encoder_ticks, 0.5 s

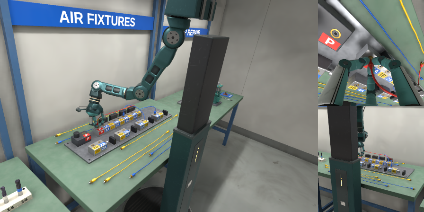R joints -26 18 76 31 -91 103, 417 200 76, -1 -17 -98, 27 -95 16, 6, tips 0 -12 150, 9 5 150, -9 5 149. Torso joints 832. Base. Camera -463 875 730, 50 -76 -41, -80 -59 12
1756,2251,2908,2397,1017,3216,6,0,-12,150,9,5,150,-9,5,149,832,0,0,2048

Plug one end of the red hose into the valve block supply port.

1756,2255,2868,2396,1043,3201,29,0,15,132,-23,-14,119,22,-13,120,831,0,0,2048
